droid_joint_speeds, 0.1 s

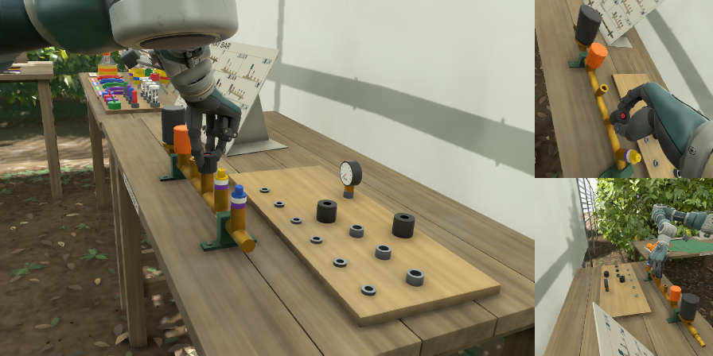R joints 112 53 -115 129 -112 49 -130, 453 -61 116, -1 0 -100, 80 60 0, 27, tips 15 25 124, 24 66 125, 6 67 125, -10 43 56, -22 42 51. Torso joints 662. Base. Camera 143 -802 369, 48 81 -34, 87 -49 4

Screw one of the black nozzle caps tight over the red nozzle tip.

[-0.07, -0.01, -0.02, 0.00, -0.11, -0.02, 0.05, 0.88, 0.000, 0.000, 0.000, 0.000, 0.000, 0.000, 0.000, 0.000, 0.000, 0.000, 0.000, 0.000, 0.000, 0.000, 0.000, 0.000, 0.000, 0.000, 0.00]
